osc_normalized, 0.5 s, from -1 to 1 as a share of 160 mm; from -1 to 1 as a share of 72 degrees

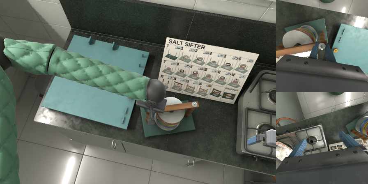R 548 -424 304, 0 0 -100, 0 100 0, 110. L 613 16 202, 0 0 -100, 6 100 0, 23. Camera 333 3 1088, 37 9 -93, 24 -97 0

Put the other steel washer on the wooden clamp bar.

[0.000, 0.000, 0.000, 0.000, 0.000, 0.000, -1.00, -0.001, 0.002, -0.001, 0.000, 0.000, 0.000, 0.37]
